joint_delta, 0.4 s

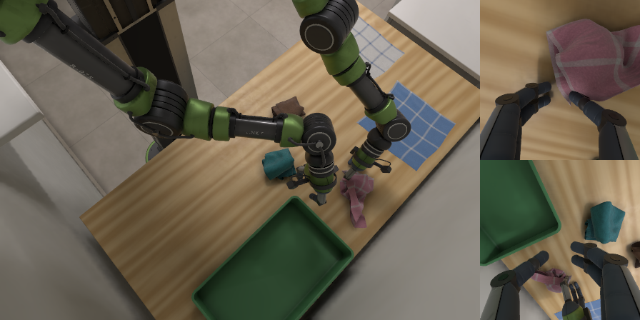R joints -40 20 72 -36 -73 -116, 538 79 938, 0 -1 -100, -94 34 0, 33, tips 0 -26 145, 12 24 146, -12 24 146. L joints 15 34 23 44 -68 64, 587 283 797, 0 0 -100, 18 -98 0, 27, tips 0 22 145, 12 -21 147, -12 -21 147. Torso joints 784. Base. Camera 550 -205 1750, -24 23 -94, 68 74 1

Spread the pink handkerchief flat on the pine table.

R500500500500500500501t500500500i500500500m500500500 L500496505500499501489t500495500i500505500m500505500 B500500500
